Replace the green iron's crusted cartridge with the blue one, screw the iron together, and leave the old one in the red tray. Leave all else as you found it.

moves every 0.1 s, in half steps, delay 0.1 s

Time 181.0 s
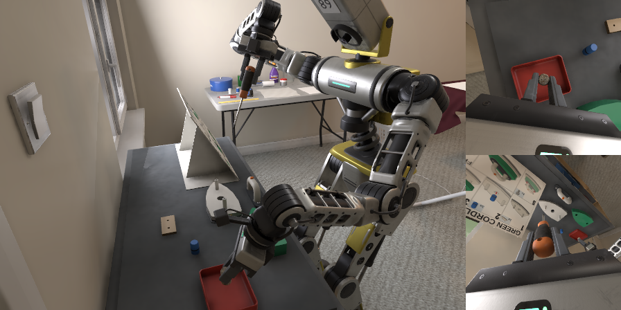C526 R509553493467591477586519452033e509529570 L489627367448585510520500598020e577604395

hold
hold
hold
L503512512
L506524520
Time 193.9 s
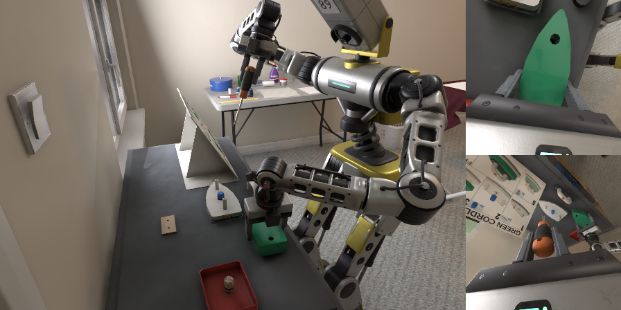C526 R509553493467591477586519452033e509529570 L514633412495597524598500522078e585588376

L486418551516510503500e472478505
L468432567513508501500e450480519
L452452577
L442472581498500499500
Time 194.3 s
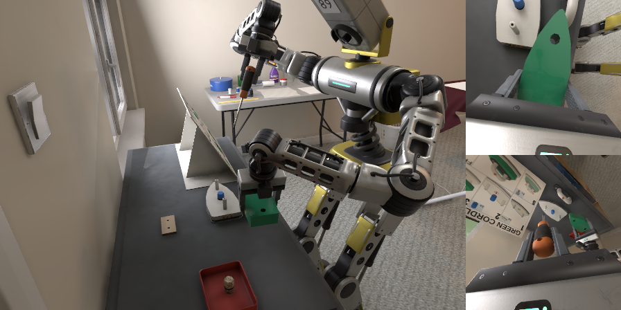C526 R509553493467591477586519452033e509529570 L509620423495595532599500516078e579584378

L434484580496496500500
L430494578493494501500
L430502574489492500500
L434510569487492499500
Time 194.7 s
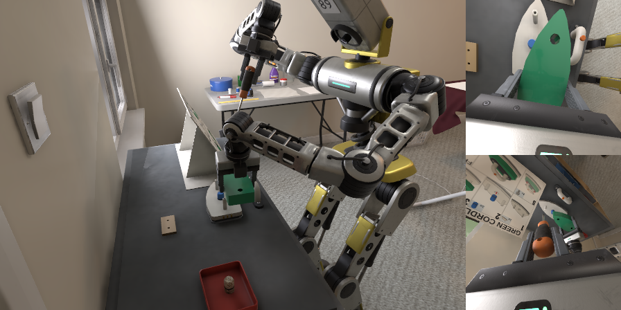C526 R509553493467591477586519452033e509529570 L493617443495596527598499520078e558581396

L443516560489492500500
L465526535
L486530511497498501500
L496522498
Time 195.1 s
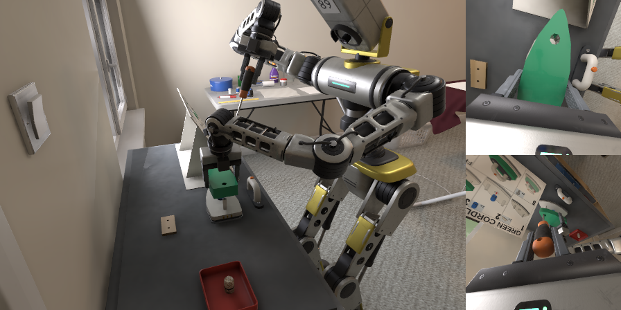C526 R509553493467591477586519452033e509529570 L485622451495598521597500524078e551579407

hold
L500502500
hold
hold
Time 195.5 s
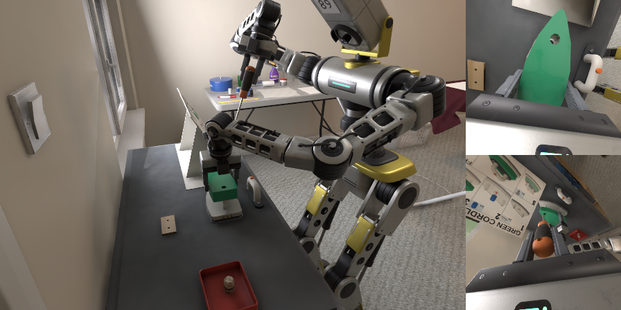C526 R509553493467591477586519452033e509529570 L485623451495598521597500524078e551580408

hold
L500502500
L500504500
L500506500
L500508500
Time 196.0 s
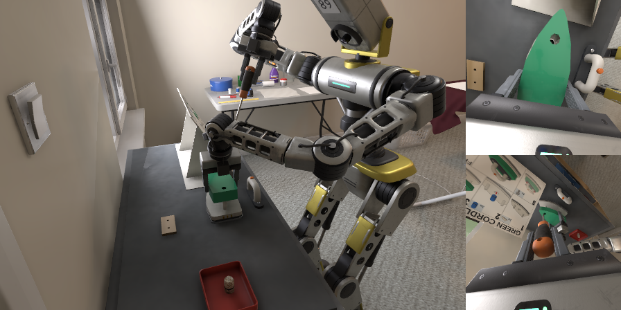C526 R509553493467591477586519452033e509529570 L485624451495598521597500524078e551580408

L500508500
L500506500
hold
L500500500
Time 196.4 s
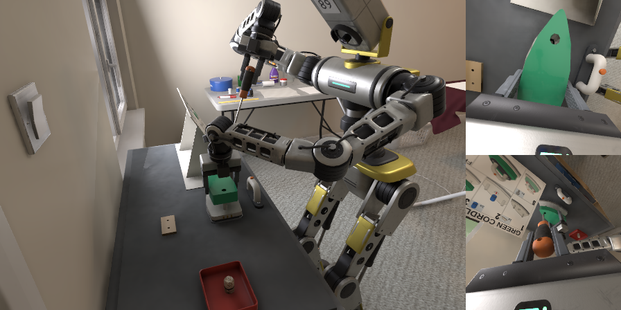C526 R509553493467591477586519452033e509529570 L485625451495598521597500524078e552581408

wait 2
L500510500
L500520500e505504498
L500526500e504506500
L500524500e504508500
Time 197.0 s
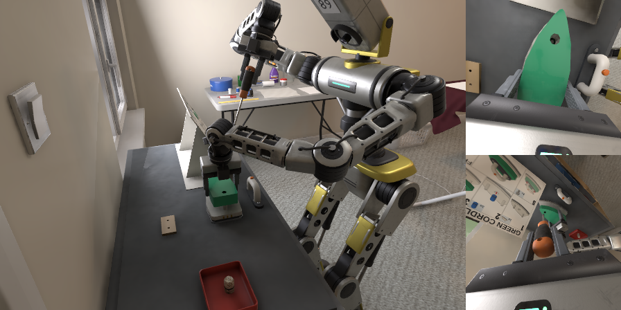C526 R509553493467591477586519452033e509529570 L484628451495598521597500524078e552582408

L502520501
L500514500
L500510500
L500508500
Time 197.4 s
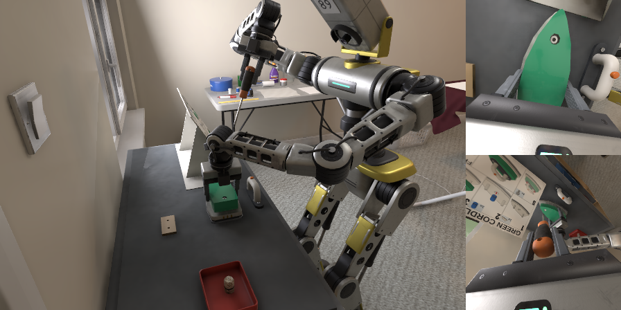C526 R509553493467591477586519452033e509529570 L485633451495598521597500524078e552583409

L500504500
hold
hold
L500500500500500500523
hold
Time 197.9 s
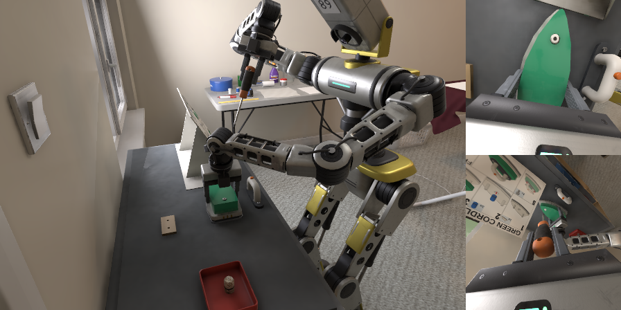C526 R509553493467591477586519452033e509529570 L485633451495598521597500524078e552584409

hold
hold
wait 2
L502476495
L507448490
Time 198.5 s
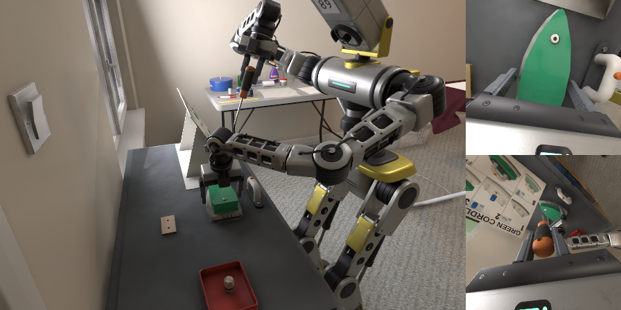C526 R509553493467591477586519452033e509529570 L485633451495598521597500524101e552583408

L520434494501500498500
L538436504502500496500
L560450523502500496500
L577468534500502496460e519506473
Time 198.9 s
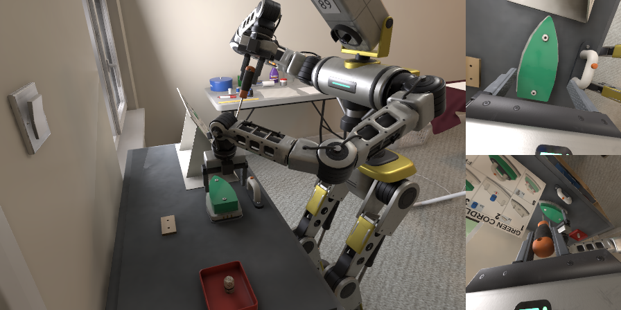C526 R509553493467591477586518452033e509529570 L491619451496598522597499524101e554581402

L581478534500502496460e520510474
L576480530500500500460e519510478
L559490524501500503482
L539498515498500504500
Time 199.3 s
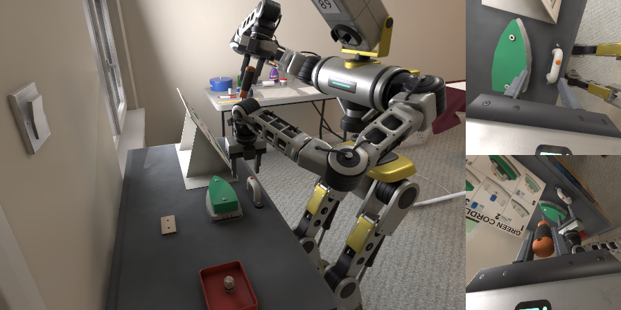C526 R509553493467591477586518452033e509529570 L507614458496598522597499523050e559583397

L520502509499500502500
hold
hold
hold
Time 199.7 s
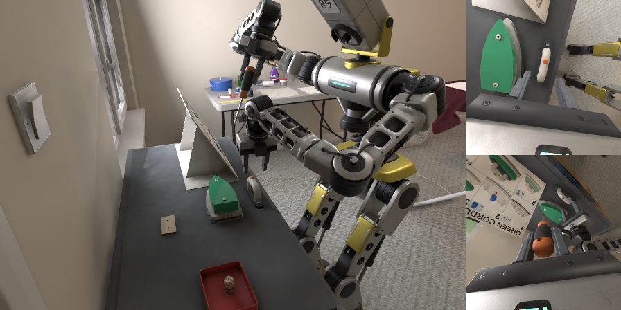C526 R509553493467591477586518452033e509529570 L511614460495598521597500523050e559584397

hold
hold
L499528506
L500556511
L499568513
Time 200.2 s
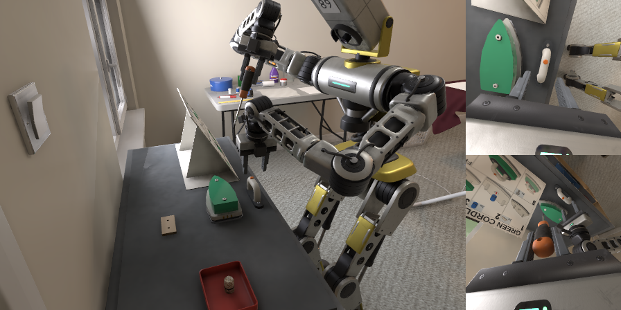C526 R509553493467591477586519452033e509529570 L511618461495598521597500523050e560587398

L496566514
L497552512
L499536508
L500518504
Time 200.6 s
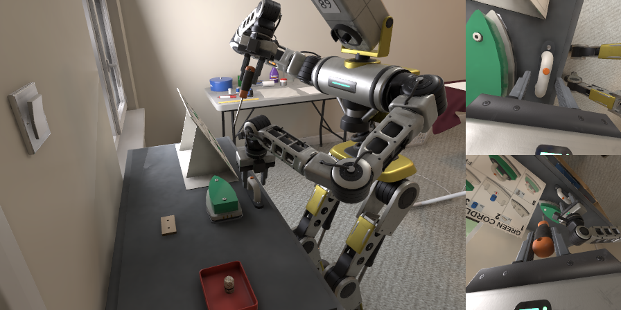C526 R509553493467591477586519452033e509529570 L511631463495598521597500523050e562592400

hold
hold
L500500500500500500460
L500500500500500500460
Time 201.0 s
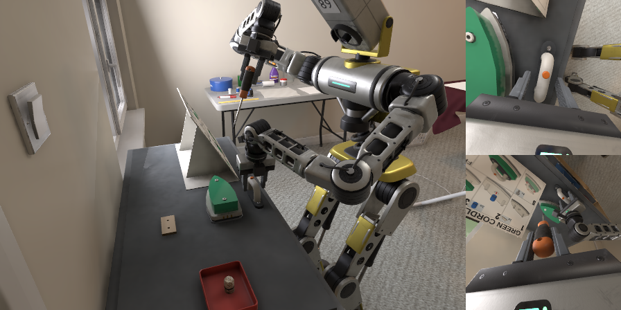C526 R509553493467591477586519452033e509529570 L510632463495598521597500523042e562592400

L500500500500500500460
L500500500500500500490
L500500500500500500490
L500500500500500500490
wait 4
L499470497501500498500
L493440492502500496500
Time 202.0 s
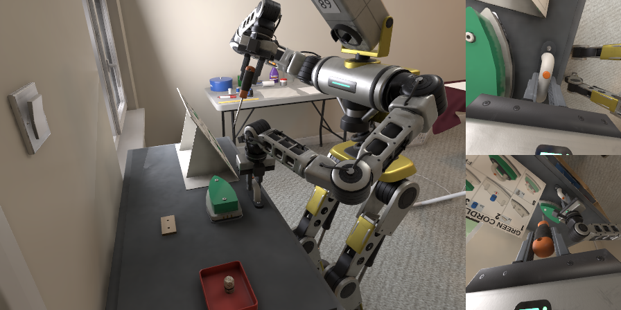C526 R509553493467591477586519452033e509529570 L511632463495598521597500523020e562591400

L475422482503500493500
L458418472505498489500
L436430467e464442512
L418452468500500500500e464444521
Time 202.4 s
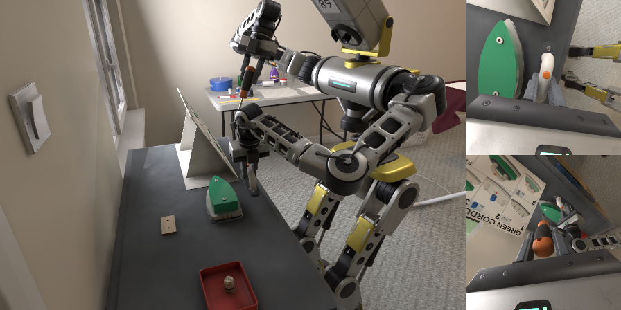C526 R509553493467591477586519452033e509529570 L504615459501597524597493524020e555581401

L409478473497500507500e466454531
L412502480494500513500
L444522488495500511500
L478532495
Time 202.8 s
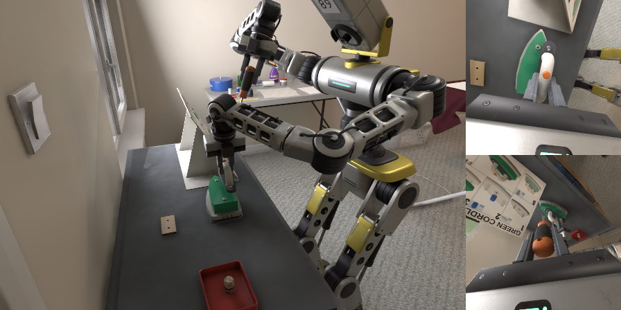C526 R509553493467591477586519452033e509529570 L485612454496597522597498524020e549574408

L496524498
hold
L500502500
hold
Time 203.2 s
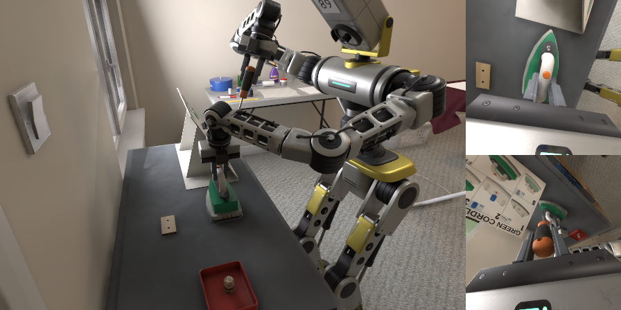C526 R509553493467591477586519452033e509529570 L484616453495598522597500524020e550576408

hold
L500502500
L500506500
L500508500
L500506500
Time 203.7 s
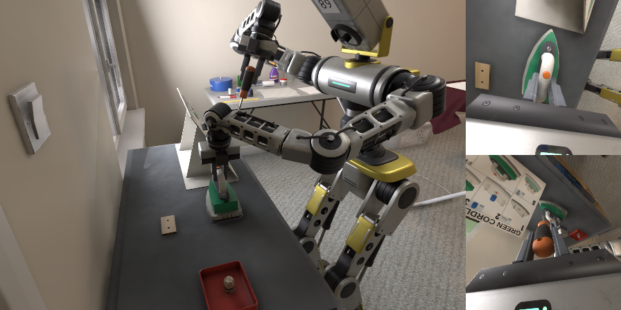C526 R509553493467591477586518452033e509529570 L484617453495598522597500524020e550576408

L500504500
L500506500
hold
L500502500
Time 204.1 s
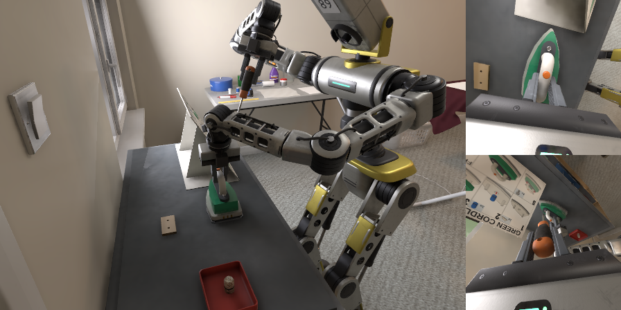C526 R509553493467591477586519452033e509529570 L484618453495598521597500524020e550577409

hold
hold
L500502500500500500530
hold
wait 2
